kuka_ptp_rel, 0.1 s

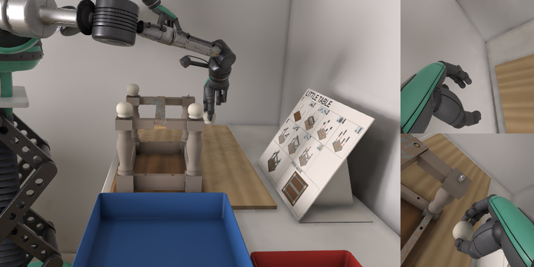R joints 92 47 -103 66 129 -56 -65, 580 -241 185, 0 0 -100, 35 94 0, 32, tips 17 23 124, 22 71 126, 4 69 125, -9 40 66, -21 39 60. L joints 84 42 -54 77 58 -84 25, 636 266 393, 0 0 -100, -100 0 0, 53, tips 15 -12 125, 24 -80 126, 6 -81 126, -10 -40 66, -22 -39 60. Torso joints 322. Base. Camera 25 -1293 459, 43 86 -27, 90 -44 4

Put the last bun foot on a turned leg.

R: PTP_REL {A1 2.94, A2 0.41, A3 -1.04, A4 1.74, A5 0.21, A6 -0.83, A7 2.08}
R: GRIP(17.7)
L: PTP_REL {A1 -0.02, A2 -0.02, A3 0.00, A4 -0.07, A5 0.00, A6 0.04, A7 -0.04}
